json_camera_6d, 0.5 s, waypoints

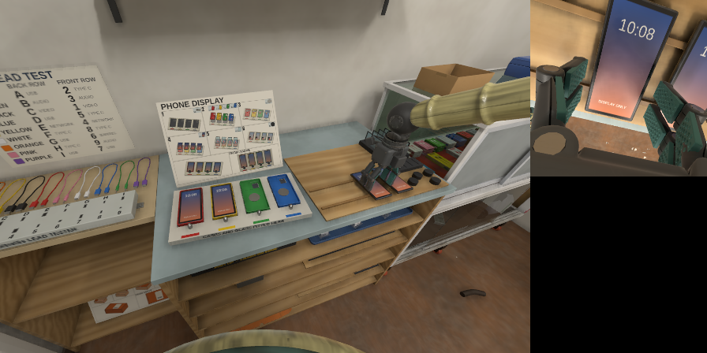R 387 15 736, 1 76 65, 95 -21 24, 77. Base. Camera 1391, 0 -76 -65
{"arm": {"position": [0.387, 0.015, 0.736], "rotation": [-0.319, -0.613, 0.723, 0.948, -0.212, 0.238], "gripper": 0.077}, "base": [0.000, 0.000, 0.000]}

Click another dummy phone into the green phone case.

{"arm": {"position": [0.388, 0.029, 0.749], "rotation": [-0.319, -0.613, 0.723, 0.948, -0.212, 0.238], "gripper": 0.077}, "base": [0.000, 0.000, 0.000]}
